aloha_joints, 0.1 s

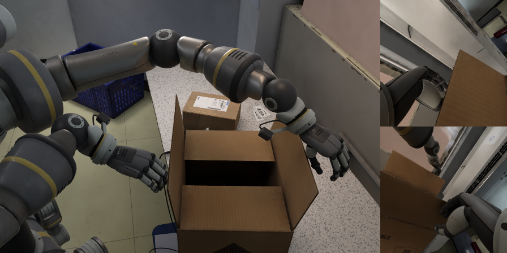R joints 111 -4 -89 111 -145 84 -81, 491 251 314, 24 31 -92, 87 34 34, 22, tips 13 22 104, 18 56 105, 3 57 105, -10 57 102, -23 59 92. L joints -49 118 59 65 98 -32 -3, 761 513 311, 27 15 -95, -96 8 -26, 21, tips 13 -23 104, 18 -56 105, 3 -57 105, -10 -57 102, -23 -59 92. Torso joints 200. Camera 899 -93 878, -52 58 -62, 75 66 -1
[-0.861, 2.063, 1.025, 1.133, 1.703, -0.555, -0.059, 0.26, 0.013, -0.023, 0.104, 0.018, -0.056, 0.105, 0.003, -0.057, 0.105, -0.010, -0.057, 0.102, -0.023, -0.059, 0.092, 1.933, -0.078, -1.553, 1.930, -2.537, 1.462, -1.413, 0.27, 0.013, 0.022, 0.104, 0.018, 0.056, 0.105, 0.003, 0.057, 0.105, -0.010, 0.057, 0.102, -0.023, 0.059, 0.092, 0.200]

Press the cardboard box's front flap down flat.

[-0.781, 1.972, 1.010, 1.312, 1.648, -0.577, -0.055, 0.27, 0.013, -0.022, 0.104, 0.018, -0.056, 0.105, 0.003, -0.057, 0.105, -0.010, -0.057, 0.102, -0.023, -0.059, 0.092, 1.939, -0.105, -1.546, 1.827, -2.533, 1.400, -1.454, 0.27, 0.013, 0.022, 0.104, 0.018, 0.056, 0.105, 0.003, 0.057, 0.105, -0.010, 0.057, 0.102, -0.023, 0.059, 0.092, 0.200]
